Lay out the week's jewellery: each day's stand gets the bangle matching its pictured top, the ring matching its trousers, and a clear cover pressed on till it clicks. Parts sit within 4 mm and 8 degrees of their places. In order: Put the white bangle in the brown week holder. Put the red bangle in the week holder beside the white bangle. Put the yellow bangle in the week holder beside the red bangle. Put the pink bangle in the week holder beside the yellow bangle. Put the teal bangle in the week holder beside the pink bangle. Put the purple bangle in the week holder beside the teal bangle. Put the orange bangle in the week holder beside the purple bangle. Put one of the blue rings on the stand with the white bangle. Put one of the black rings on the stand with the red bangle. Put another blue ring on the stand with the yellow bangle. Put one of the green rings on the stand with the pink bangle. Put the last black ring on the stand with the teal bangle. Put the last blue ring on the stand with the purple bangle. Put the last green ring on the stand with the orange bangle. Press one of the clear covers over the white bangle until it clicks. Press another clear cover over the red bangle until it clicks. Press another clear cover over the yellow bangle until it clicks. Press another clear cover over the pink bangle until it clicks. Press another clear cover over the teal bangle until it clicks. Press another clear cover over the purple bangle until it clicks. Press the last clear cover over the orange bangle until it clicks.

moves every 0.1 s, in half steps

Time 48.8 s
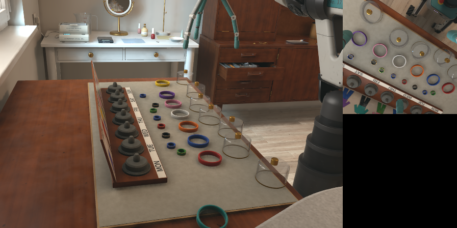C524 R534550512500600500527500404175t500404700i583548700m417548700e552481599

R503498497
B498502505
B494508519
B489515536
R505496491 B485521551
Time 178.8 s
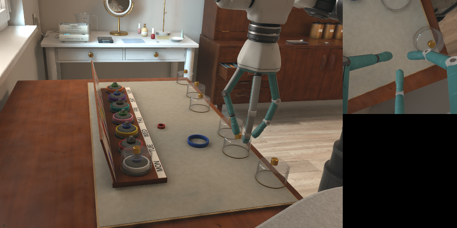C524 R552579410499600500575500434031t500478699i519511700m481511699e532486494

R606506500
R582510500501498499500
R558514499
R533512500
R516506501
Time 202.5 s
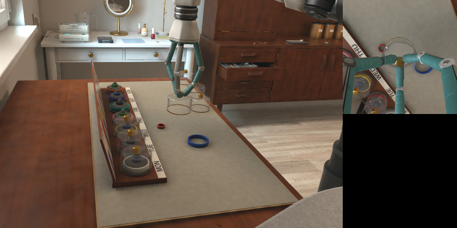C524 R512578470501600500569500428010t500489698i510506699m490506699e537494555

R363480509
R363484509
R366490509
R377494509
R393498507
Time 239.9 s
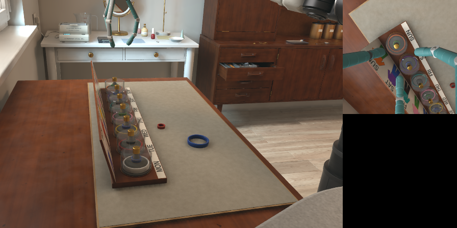C524 R461559536500600500569500428059t500464700i531518699m469518700e544500568

R503498497
hold
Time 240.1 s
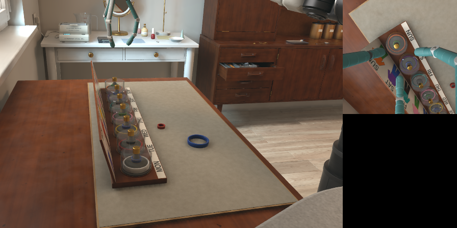C524 R461559535500600500569500428059t500464700i531518699m469518700e544500568

hold
hold
hold
hold
hold
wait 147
done
